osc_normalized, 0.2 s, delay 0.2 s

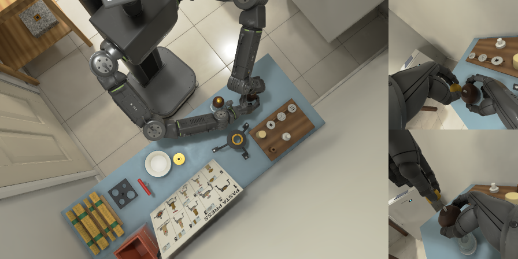R 559 139 128, -32 85 -42, 94 35 0, 48, tips 15 9 105, 21 69 105, 6 69 105, -8 35 48, -18 34 43. L 556 141 199, 0 0 -100, -56 -83 0, 15, tips 12 -25 104, 20 -51 105, 5 -54 105, -9 -36 47, -18 -35 43. Base. Camera 525 -231 1255, -5 7 -100, 75 66 0

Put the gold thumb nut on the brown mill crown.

[0.000, 0.000, 0.000, 0.000, 0.000, 0.000, 0.22, 0.006, 0.020, -0.016, -0.003, -0.011, -0.006, -0.001, -0.011, -0.006, 0.000, 0.000, 0.000, -0.002, 0.006, 0.000, 0.008, -0.002, -0.073, 0.000, 0.000, 0.000, 1.00, 0.000, -0.006, -0.003, 0.000, 0.006, 0.000, 0.001, 0.006, -0.003, 0.000, 0.000, 0.000, 0.000, 0.000, 0.000, 0.000, 0.000, 0.000]
